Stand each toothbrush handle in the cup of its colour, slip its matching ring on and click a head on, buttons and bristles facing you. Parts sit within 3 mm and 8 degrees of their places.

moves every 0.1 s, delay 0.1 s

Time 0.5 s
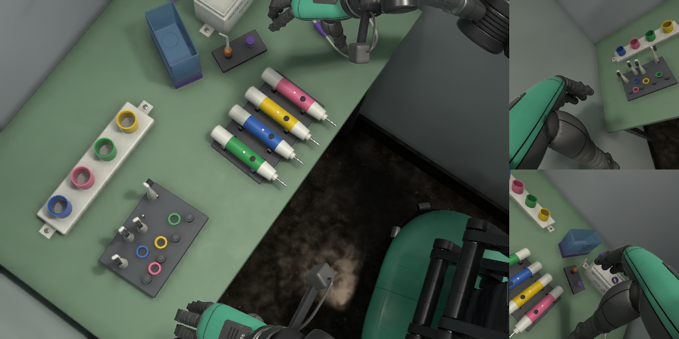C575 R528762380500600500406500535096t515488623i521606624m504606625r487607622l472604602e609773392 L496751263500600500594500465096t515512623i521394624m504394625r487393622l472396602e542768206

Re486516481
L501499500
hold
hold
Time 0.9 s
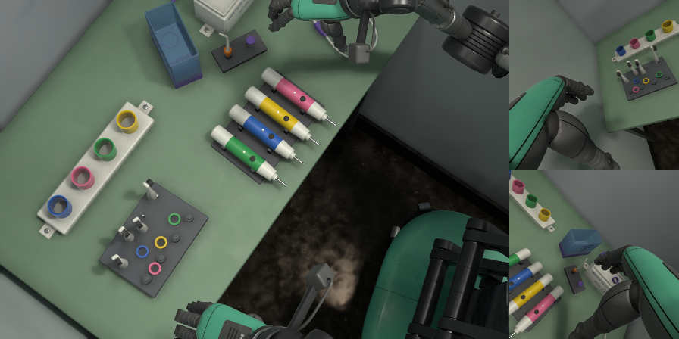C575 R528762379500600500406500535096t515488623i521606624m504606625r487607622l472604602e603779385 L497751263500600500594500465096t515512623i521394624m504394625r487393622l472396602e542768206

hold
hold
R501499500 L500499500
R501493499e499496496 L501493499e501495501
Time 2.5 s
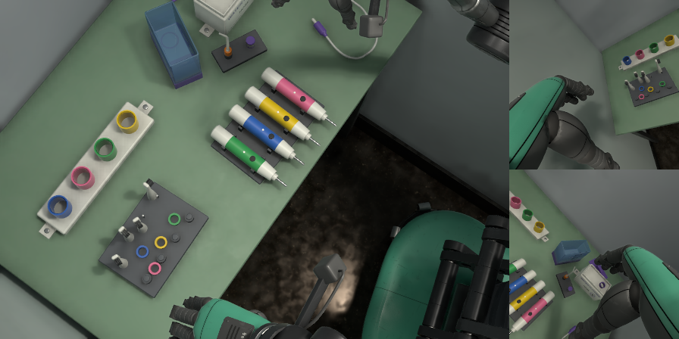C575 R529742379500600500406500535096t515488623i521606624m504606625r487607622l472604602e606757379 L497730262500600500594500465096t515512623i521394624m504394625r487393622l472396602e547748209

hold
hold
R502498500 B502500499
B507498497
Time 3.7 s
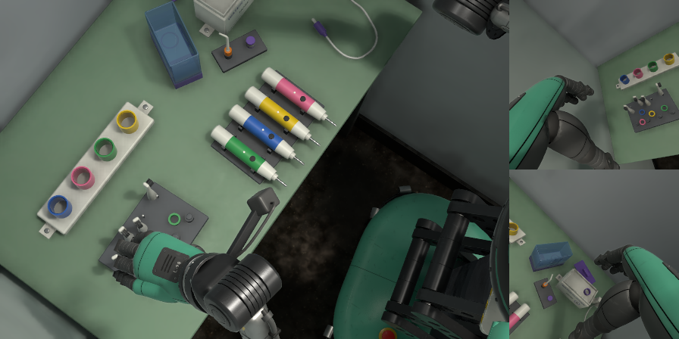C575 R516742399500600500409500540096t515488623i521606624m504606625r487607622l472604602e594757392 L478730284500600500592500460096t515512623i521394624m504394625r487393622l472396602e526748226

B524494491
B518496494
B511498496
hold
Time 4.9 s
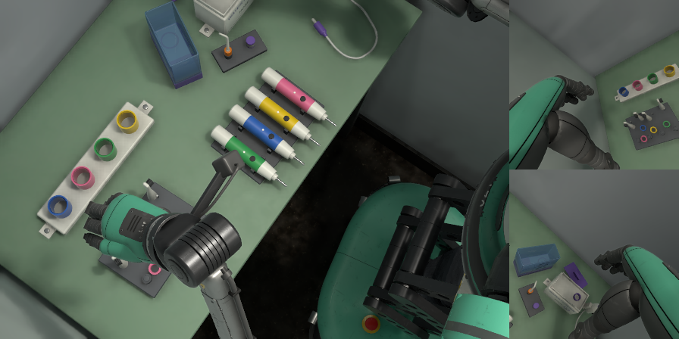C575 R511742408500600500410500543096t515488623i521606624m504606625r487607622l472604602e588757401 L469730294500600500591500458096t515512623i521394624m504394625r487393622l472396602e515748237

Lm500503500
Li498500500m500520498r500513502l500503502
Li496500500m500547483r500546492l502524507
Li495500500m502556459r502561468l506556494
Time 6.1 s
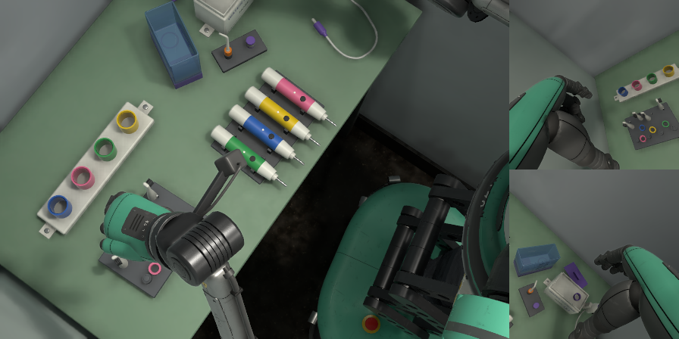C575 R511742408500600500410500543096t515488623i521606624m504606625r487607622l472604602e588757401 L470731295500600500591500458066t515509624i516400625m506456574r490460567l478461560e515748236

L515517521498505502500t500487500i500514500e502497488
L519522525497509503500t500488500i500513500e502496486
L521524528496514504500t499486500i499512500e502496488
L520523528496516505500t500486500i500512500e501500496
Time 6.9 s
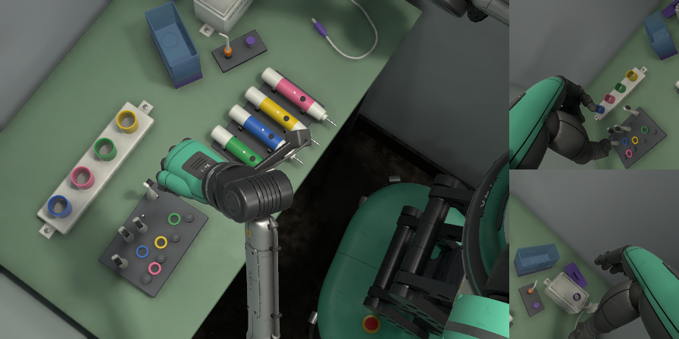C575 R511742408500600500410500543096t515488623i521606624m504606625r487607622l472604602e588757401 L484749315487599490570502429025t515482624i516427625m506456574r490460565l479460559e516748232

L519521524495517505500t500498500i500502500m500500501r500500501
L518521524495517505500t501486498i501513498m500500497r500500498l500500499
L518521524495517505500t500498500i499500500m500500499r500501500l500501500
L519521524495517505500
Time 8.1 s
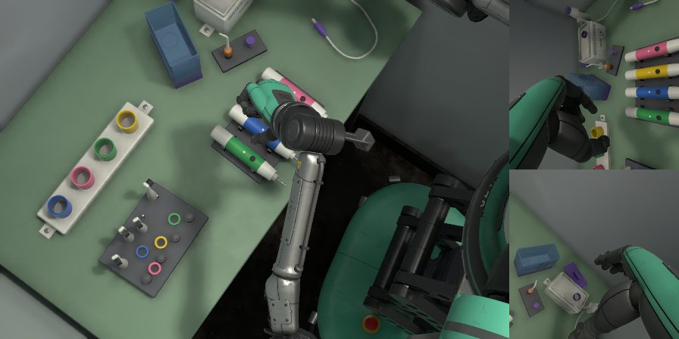C575 R511742408500600500410500543096t515488623i521606624m504606625r487607622l472604602e587757401 L508779348454588489499487401022t515479624i515428625m506457574r490460566l479461559e517758251

L519522523495517505500
L519522524495517505500
L518521523495517505500
L518521523495517505500
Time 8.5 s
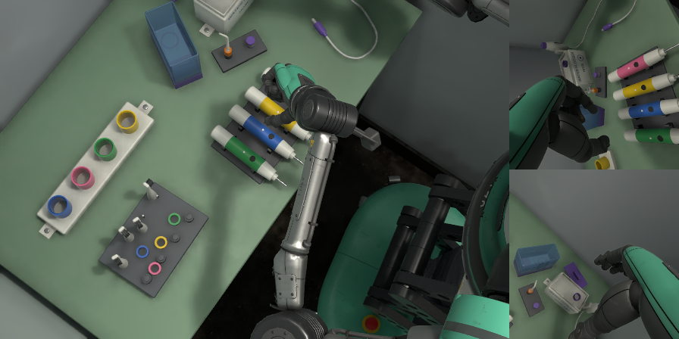C575 R511742408500600500410500543096t515488623i521606624m504606625r487607622l472604602e587757401 L515787357446584494478479405022t515479624i515428625m506457574r490460566l479461559e518759258

L518521523495517505500
L518521522495517506500
L518522522495517506500
L518524523495517505500
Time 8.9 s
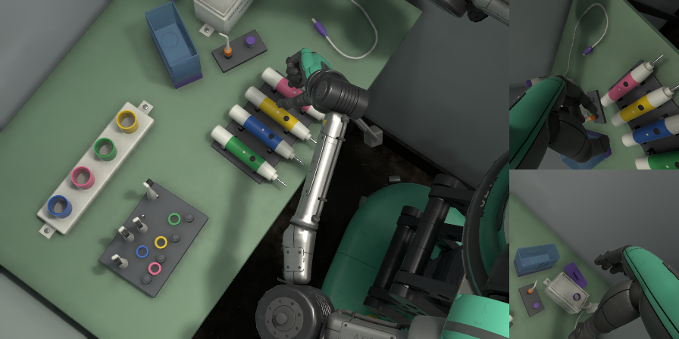C575 R511742408500600500410500543096t515488623i521606624m504606625r487607622l472604602e587757401 L522796367438579502457468416022t515479624i515428625m506457574r490460566l479461559e521760267

L518526523495515504500
L516526521497511503500
L513524516498507502500
L507520509
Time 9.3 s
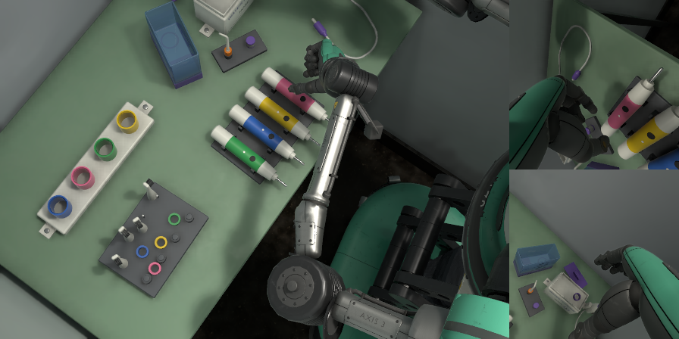C575 R511742408500600500410500543096t515488623i521606624m504606625r487607622l472604602e587757401 L529808377435576509444460428022t515479624i515428625m506457574r490460566l479461559e525762276

L502516501500501500500
L499510498
hold
hold
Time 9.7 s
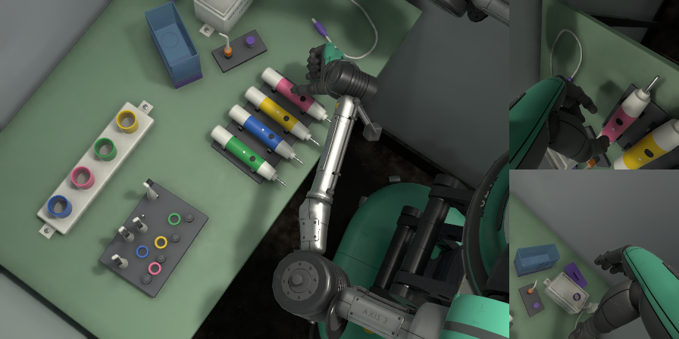C575 R511742408500600500410500543096t515488623i521606624m504606625r487607622l472604602e587757401 L529813378435575510443459429022t515479624i515428625m506457574r490460566l479461559e527764278

hold
hold
hold
hold
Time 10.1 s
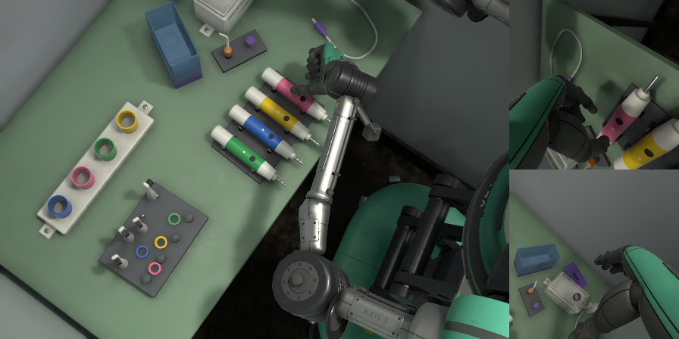C575 R511742408500600500410500543096t515488623i521606624m504606625r487607622l472604602e588757401 L529813378435575510443459429022t515479624i515428625m506457574r490460566l479461559e527764278

L500499500
hold
hold
L498505498
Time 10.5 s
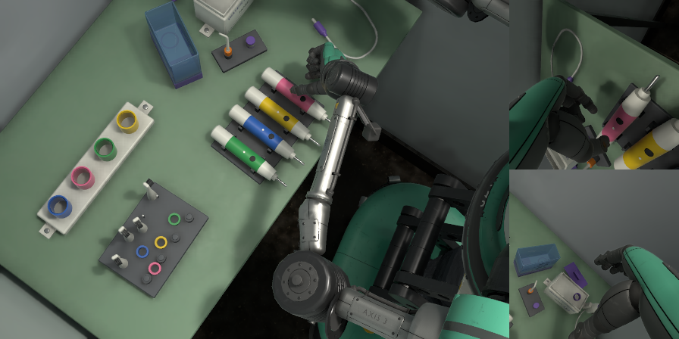C575 R511742408500600500410500543096t515488623i521606624m504606625r487607622l472604602e588757401 L529813378435575510443459429022t515479624i515428625m506457574r490460566l479461559e527764278

L495511496e498500495
L494514494
L496514494
L497512496
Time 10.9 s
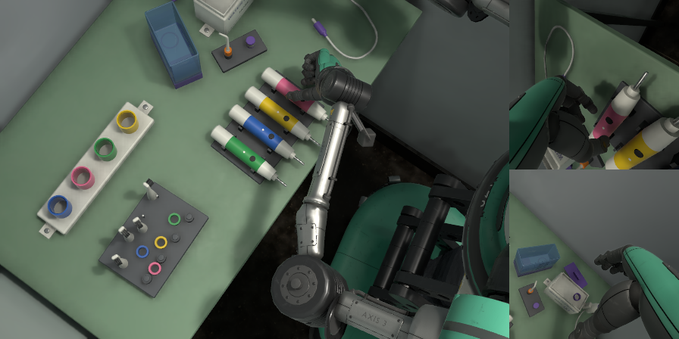C575 R511742408500600500410500543096t515488623i521606624m504606625r487607622l472604602e588757401 L527818377435575510443459429022t515479624i515428625m506457574r490460566l479461559e527765276

L498509497
L499505498
L500502499
hold
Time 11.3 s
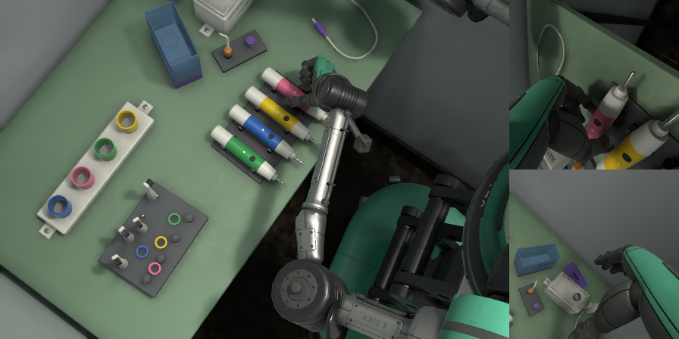C575 R511742408500600500410500543096t515488623i521606624m504606625r487607622l472604602e588757401 L527821376435575510443459429022t515479624i515428625m506457574r490460566l479461559e527766275

hold
Lt500497500i500502500
Lt500495500i500504500
Lt500495500i500505500
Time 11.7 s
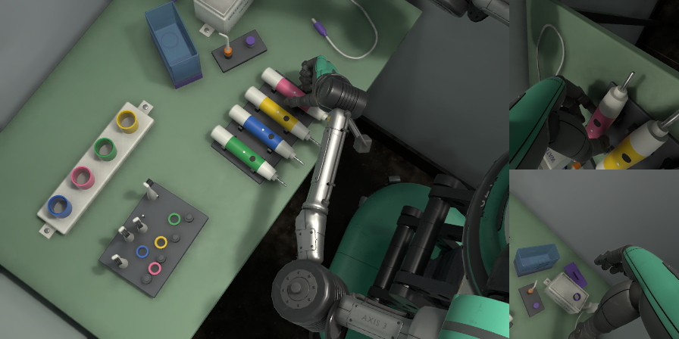C575 R511742408500600500410500543096t515488623i521606624m504606625r487607622l472604602e588757401 L527821375435575510443459429020t515478624i515429625m506457574r490460566l479461559e527766275

Lt500496500i500505500
Lt500496500i500505500
Lt500496500i500505500
Lt500499500i500502500
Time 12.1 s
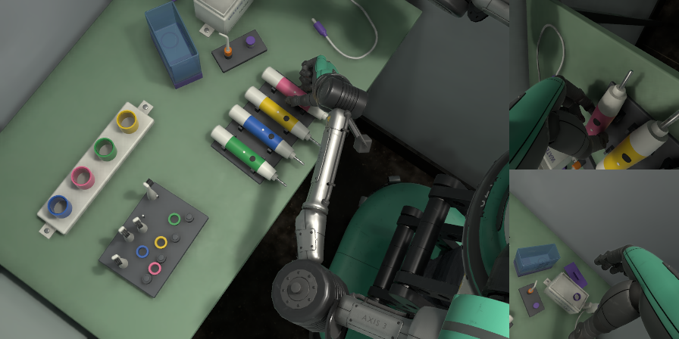C575 R511742408500600500410500543096t515488623i521606624m504606625r487607622l472604602e588757401 L527821375435575510443459429014t515473624i515433626m506457574r490460566l479461559e527766275

Lt500494498i501507498m500500499r500500499l500499499
Lt501488496i502512496m500500497r500500497l501500497
Lt501486496i502513496
L500498500t501486496i502513496m500500497r500500497l501499497
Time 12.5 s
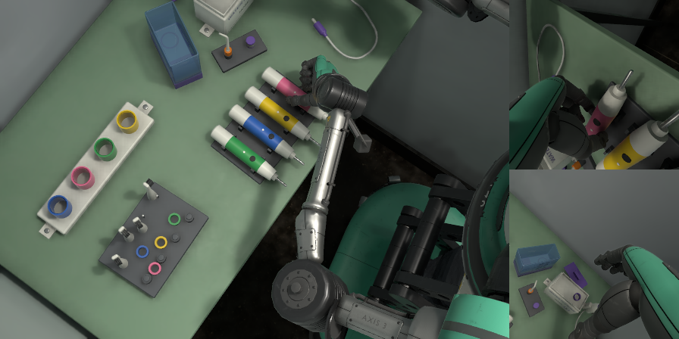C575 R511742408500600500410500543096t515488623i521606624m504606625r487607622l472604602e588757401 L527821376435575510443459429012t515472624i516435625m506457572r490460564l479461558e527766275

L502492502m500500497r500500497l501499497
L503484504m500500497
L501474504501499500500m500500497r500500497l500500498
L497466500503497498500
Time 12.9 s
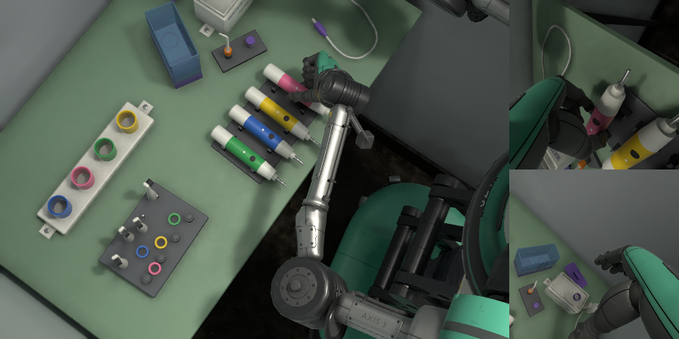C575 R511742408500600500410500543096t515488623i521606624m504606625r487607622l472604602e588757401 L527817377435575510443460429011t516472624i516435625m506456569r490460561l479460554e527765276

L490460495506492495500t501487497m500500497r500499497l500500498
L484458491509488492500
L483462491511485491500m500500497r500499498l500499498
L484468491512484490500
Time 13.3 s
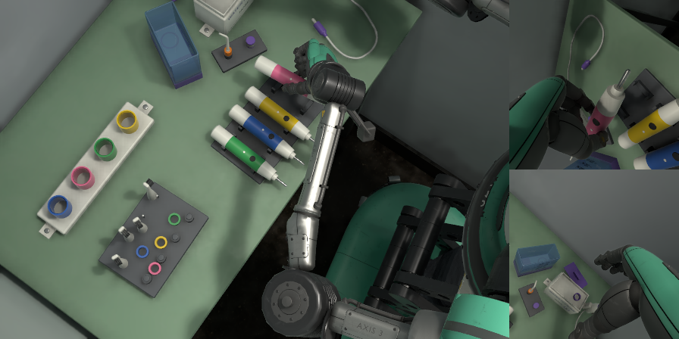C575 R511742408500600500410500543096t515488623i521606624m504606625r487607622l472604602e588757401 L523800374440580510450473418011t516472624i516435625m506456566r490459558l479460552e523762272

L485472491512484490500
L485474491512484490500m500499498r499499499l500499499
L484475491512484490500
L483477489512484490500
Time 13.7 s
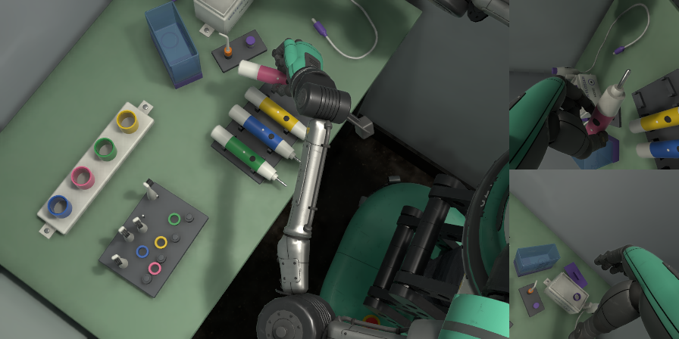C575 R511742408500600500410500543096t515488623i521606624m504606625r487607622l472604602e588757401 L517788371451586512469495405012t516472624i516435625m506456563r490459557l478459551e521763263

L481478488512484490500m500499500r500498499
L479480487512484490500e499503481
L478483486512484490500e500503480
L477485485512484490500
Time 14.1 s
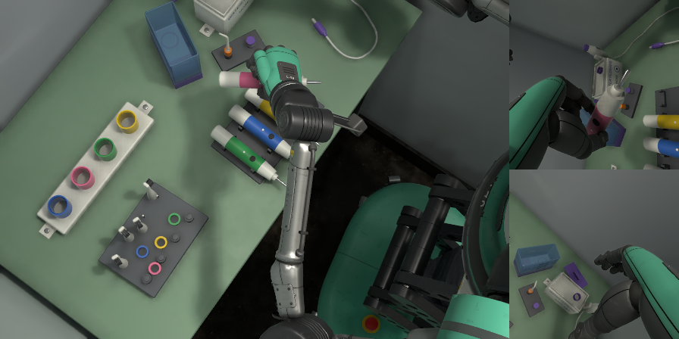C575 R511742408500600500410500543096t515488623i521606624m504606625r487607622l472604602e588757401 L507779365462591518497518402012t516472624i516435625m506455563r490457556l478458551e521765253

L476487485512484490500
L476490484512484490500
L475492484512484490500
L475494484512484490500
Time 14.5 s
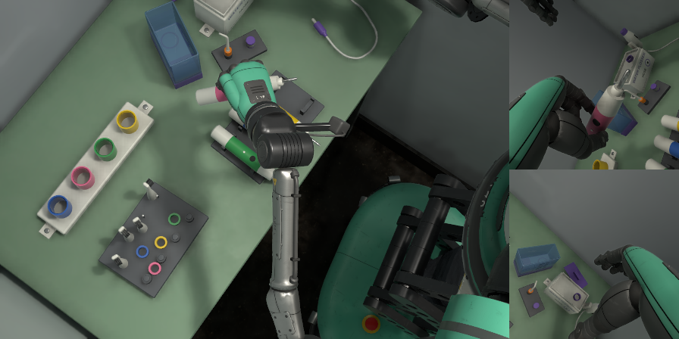C575 R511742408500600500410500543096t515488623i521606624m504606625r487607622l472604602e588757401 L497775358471592527524534409012t516472624i516435625m506455563r490457556l478458551e523769245

L474495484512484490500
L474497483512484490500
L474499483512484490500
L475500483512484490500
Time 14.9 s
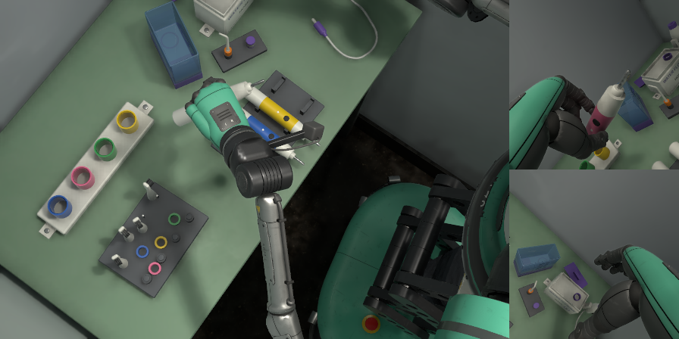C575 R511742408500600500410500543096t515488623i521606624m504606625r487607622l472604602e588757401 L487773352477590536547543423012t516472624i516435625m506455563r490457556l478458551e526772240

L475500482511483490500
L475500483511483490500
L475500483512484490500
L475500483512484490500
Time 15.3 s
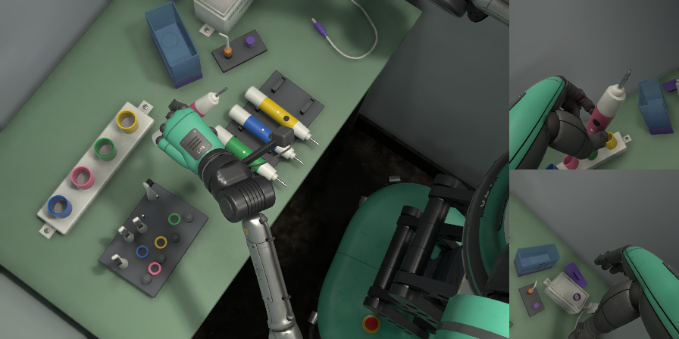C575 R511742408500600500410500543096t515488623i521606624m504606625r487607622l472604602e588757401 L476773345480586547570546446012t516472624i516435625m506455563r490457556l478458551e530777237

L475501483512484490500
L475501484512484490500
L475501484512484490500
L475502483511483490500e507507504
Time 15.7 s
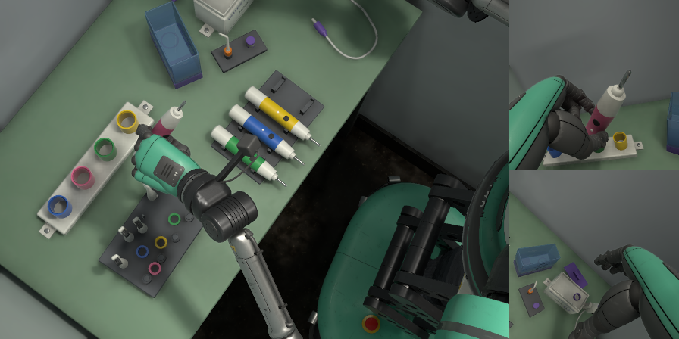C575 R511742408500600500410500543096t515488623i521606624m504606625r487607622l472604602e588757401 L465774338481579558587541473012t516472624i516435625m506455563r490457556l478458551e535782237

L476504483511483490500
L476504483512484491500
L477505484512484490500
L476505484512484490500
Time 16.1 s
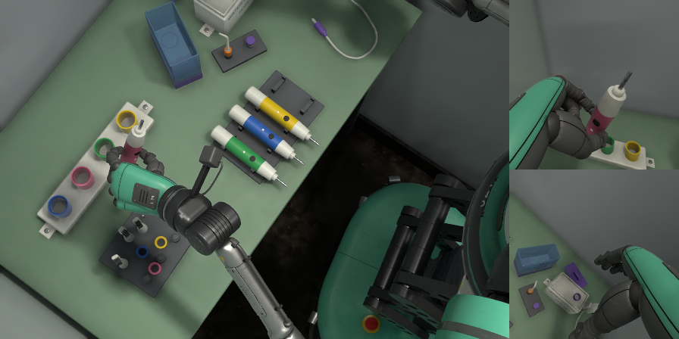C575 R511742408500600500410500543096t515488623i521606624m504606625r487607622l472604602e588757401 L454775331477571567596529502012t515472624i516435625m506455563r490457556l478458551e538785239

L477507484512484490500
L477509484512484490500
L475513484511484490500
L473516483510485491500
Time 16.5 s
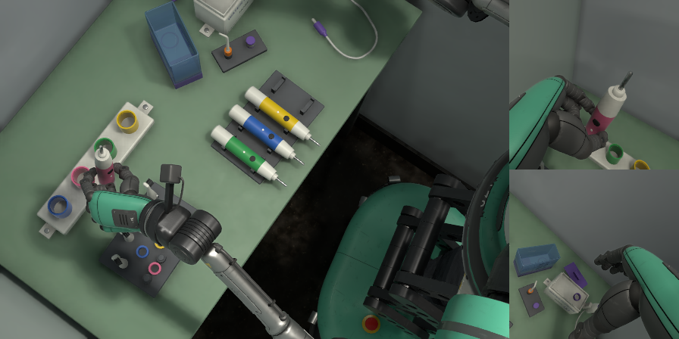C575 R511742408500600500410500543096t515488623i521606624m504606625r487607622l472604602e588757401 L444779325471562573595511528011t515471624i516436625m506455563r490457556l478458551e540788245

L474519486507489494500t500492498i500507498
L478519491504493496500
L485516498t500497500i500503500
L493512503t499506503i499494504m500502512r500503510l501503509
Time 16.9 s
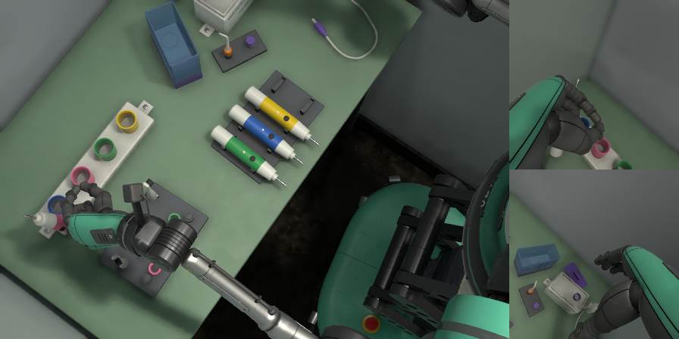C575 R511742408500600500410500543096t515488623i521606624m504606625r487607622l472604602e588757401 L433786320466558574591500542000t516460621i517447622m506455563r490457556l478458551e540787250

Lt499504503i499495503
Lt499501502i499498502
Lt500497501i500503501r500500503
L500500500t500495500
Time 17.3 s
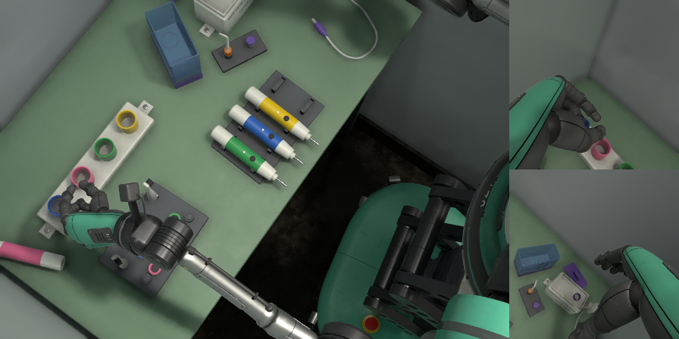C575 R511742408500600500410500543096t515488623i521606624m504606625r487607622l472604602e588757401 L432788320465558574591500542000t515463624i516443625m506457574r490460565l479461559e540787251

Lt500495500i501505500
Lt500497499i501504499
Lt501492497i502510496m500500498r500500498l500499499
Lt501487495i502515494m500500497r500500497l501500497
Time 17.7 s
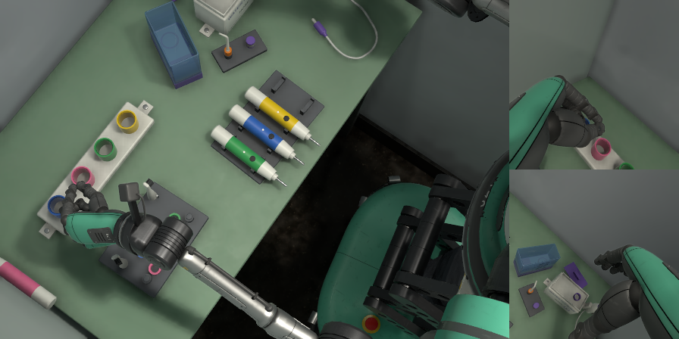C575 R511742408500600500410500543096t515488623i521606624m504606625r487607622l472604602e588757401 L432789320465558574591500542000t515459624i517447626m506457575r490460566l479461559e540787251

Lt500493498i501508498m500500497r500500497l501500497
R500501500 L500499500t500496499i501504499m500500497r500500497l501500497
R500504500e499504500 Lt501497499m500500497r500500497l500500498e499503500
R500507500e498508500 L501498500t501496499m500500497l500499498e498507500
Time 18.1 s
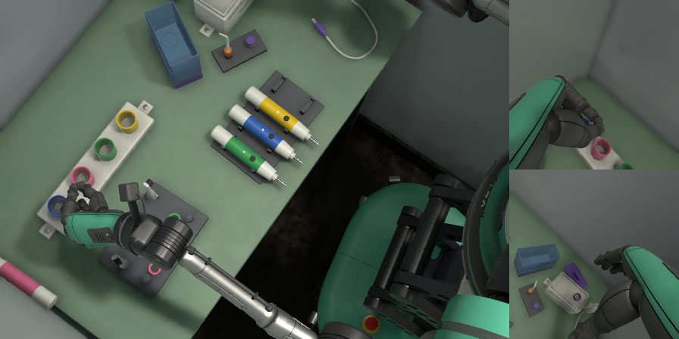C575 R511742408500600500410500543096t515488623i521606624m504606625r487607622l472604602e588757401 L432788320465558574591500542000t515459624i517449625m506457571r490460562l479461556e540787252

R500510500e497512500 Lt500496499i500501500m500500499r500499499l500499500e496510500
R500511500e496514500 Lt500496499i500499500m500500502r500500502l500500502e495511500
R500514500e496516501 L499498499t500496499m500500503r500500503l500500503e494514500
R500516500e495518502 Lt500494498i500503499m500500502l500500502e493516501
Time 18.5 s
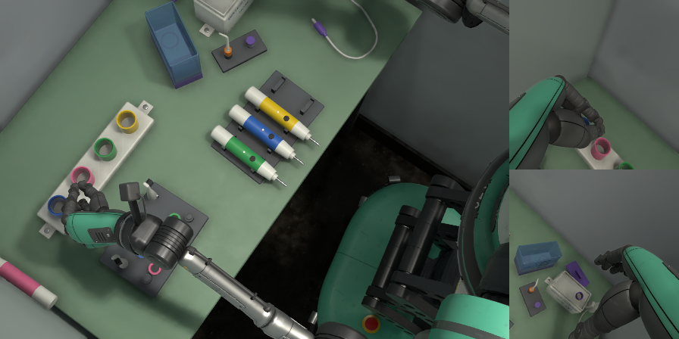C575 R511747408500600500410500543096t515488623i521606624m504606625r487607622l472604602e587762400 L432788321466558574591500542000t515461625i517449625m506457570r490459562l479461556e539791252

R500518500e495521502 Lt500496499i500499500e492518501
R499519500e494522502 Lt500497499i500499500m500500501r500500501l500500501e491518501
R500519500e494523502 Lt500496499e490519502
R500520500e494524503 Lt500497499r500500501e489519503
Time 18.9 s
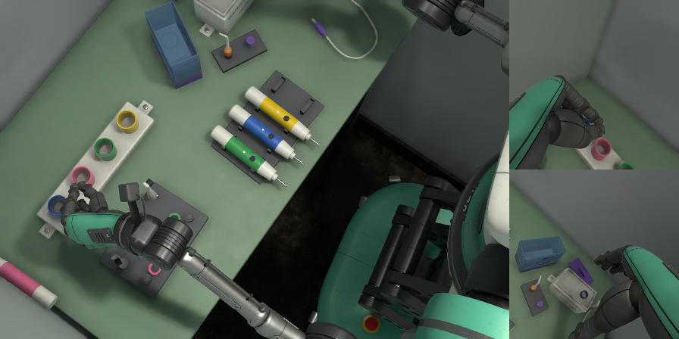C575 R510756408500600500410500543096t515488623i521606624m504606625r487607622l472604602e585772401 L432788320465558574591500542000t514461625i517449625m506457572r490460564l479460558e535798252

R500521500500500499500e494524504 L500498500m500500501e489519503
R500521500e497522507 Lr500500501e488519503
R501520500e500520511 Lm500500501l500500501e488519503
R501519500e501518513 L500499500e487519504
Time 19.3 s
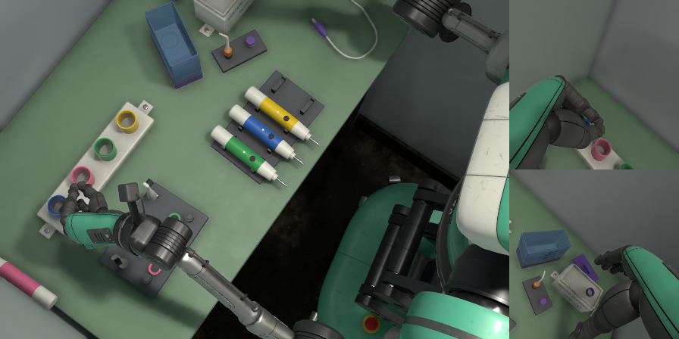C575 R510765408501600500410501543096t515488623i521606624m504606625r487607622l472604602e583782403 L432788320465558574591500542000t514461625i517450625m506457573r490460565l479461558e530807253

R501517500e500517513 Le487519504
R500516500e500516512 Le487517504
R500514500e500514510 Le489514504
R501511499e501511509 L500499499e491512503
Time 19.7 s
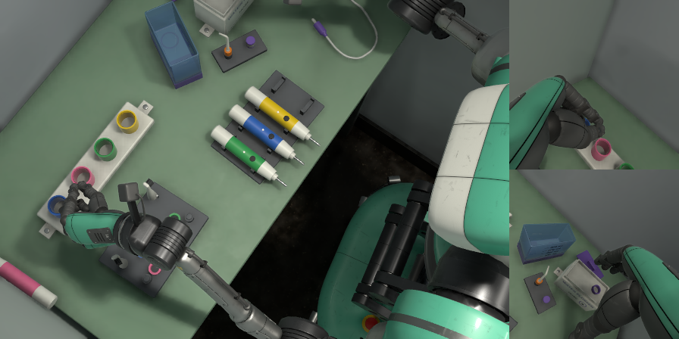C575 R510773408501600500410501543096t515488623i521606624m504606625r487607622l472604602e583790409 L432788320465558574591500542000t514461625i517450625m506457573r490460565l478461559e525815255

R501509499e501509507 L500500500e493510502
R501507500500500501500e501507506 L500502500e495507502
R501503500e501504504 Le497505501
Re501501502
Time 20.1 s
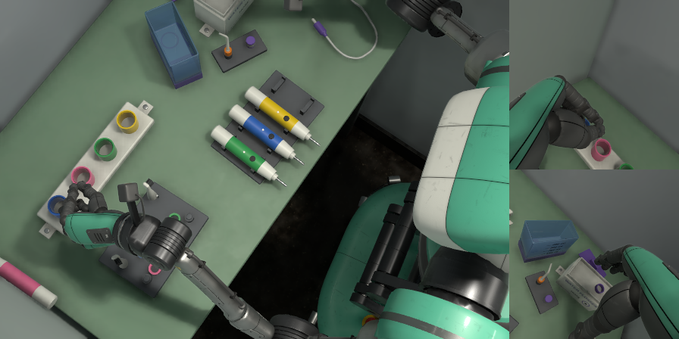C575 R510776408500600500410500543096t515488623i521606624m504606625r487607622l472604602e583794412 L432788320465558574591500542000t514461625i517450625m506457573r490460565l478461559e521819256

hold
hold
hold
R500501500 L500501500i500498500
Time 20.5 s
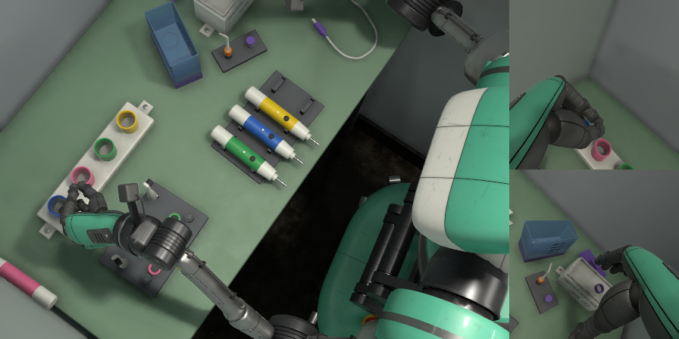C575 R511776408500600500410500543096t515488623i521606624m504606625r487607622l472604602e584794412 L432788320465558574591500542000t514461625i517450625m506457573r490460565l478461559e521819257

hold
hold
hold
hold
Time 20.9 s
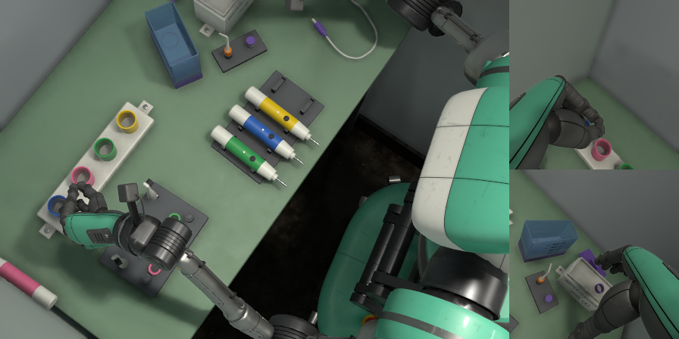C575 R511776408500600500410500543096t515488623i521606624m504606625r487607622l472604602e584794412 L432788320466558574591500542000t514461625i517450625m506457573r490460565l478461559e521819256

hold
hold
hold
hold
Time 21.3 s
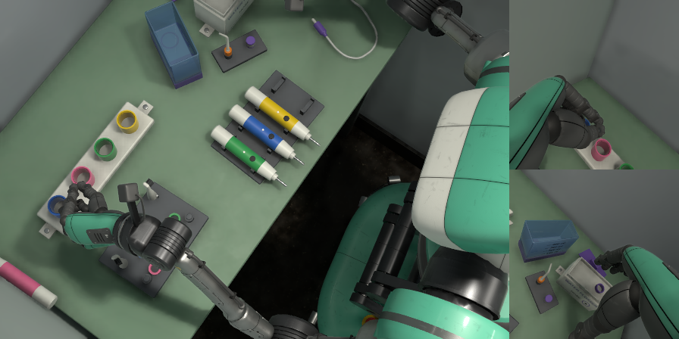C575 R511776408500600500410500543096t515488623i521606624m504606625r487607622l472604602e584794412 L432788320466558574591500542000t514461625i517450625m506457573r490460565l478461559e521819256

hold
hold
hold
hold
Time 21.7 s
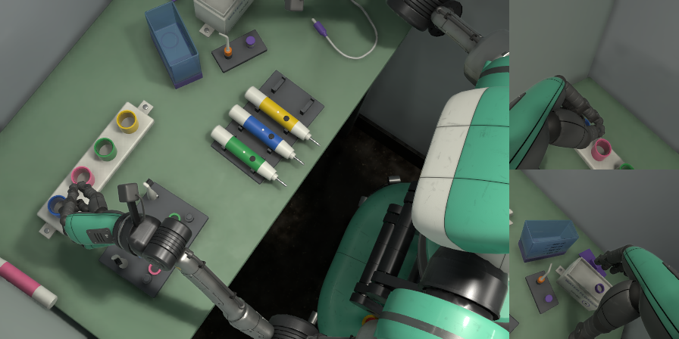C575 R511777408500600500410500543096t515488623i521606624m504606625r487607622l472604602e584794412 L432788320466558574591500542000t514461625i517450625m506457573r490460565l478461559e521819257

hold
hold
L497503495499499500500
L494507490496499499500t500502499i499493501
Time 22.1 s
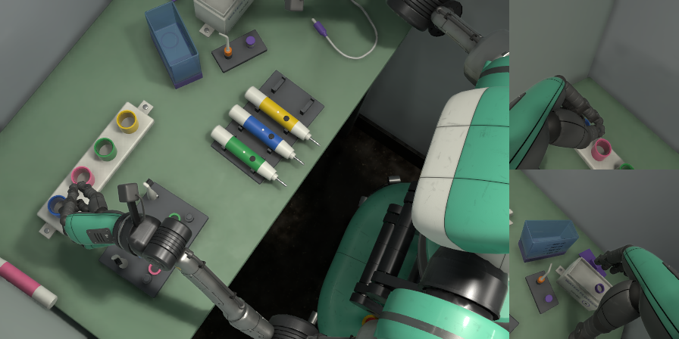C575 R511777408500600500410500543096t515488623i521606624m504606625r487607622l472604602e584794412 L431789320465558573590500543000t514461625i517450625m506457573r490460565l478461559e521819256

L492509487491498497500t500513500i498481503m500500501
L491509486487496496500t500521500i498475502r500500501
L491509487484495496500t500521500i498476500
L492508488483496496500
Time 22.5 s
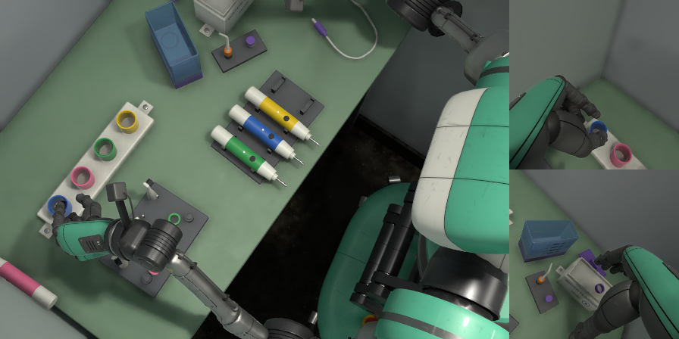C575 R511777408500600500410500543096t515488623i521606624m504606625r487607622l472604602e584794412 L428793314465570563589503546016t514476625i516432628m506457574r490460566l478461559e519817255

L492507489483496496500i500493498
L492507489483495496500t501501500i500498499
L492508489483495495500
L492508489483495495500i500501500
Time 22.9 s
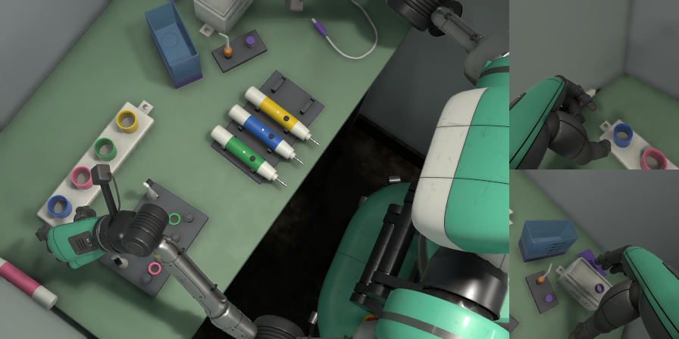C575 R511777408500600500410500543096t515488623i521606624m504606625r487607622l472604602e584794412 L424797308467585541586510551030t515484624i515422626m506457574r490460566l478461559e514811255

L492508489483495496500t500499500
L492509489484496496500
L492509490484496496500
L492510490483495496500t500499500i500501499
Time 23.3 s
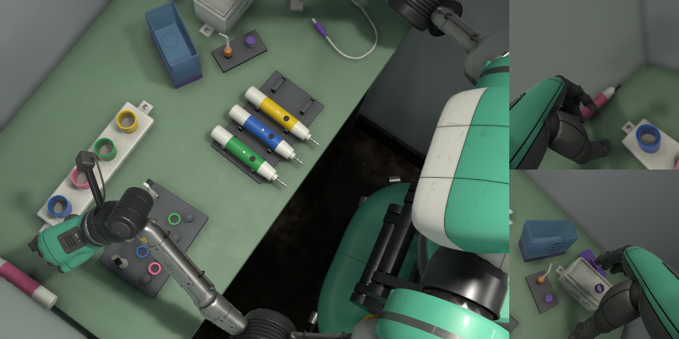C575 R511777408500600500410500543096t515488623i521606624m504606625r487607622l472604602e584794412 L421802302471594516583516553029t515484624i515423626m506457574r490460566l478461559e510805258

L492510490483495496500
L492510490483495495500
L491510490483496496500
L491511490484496496500
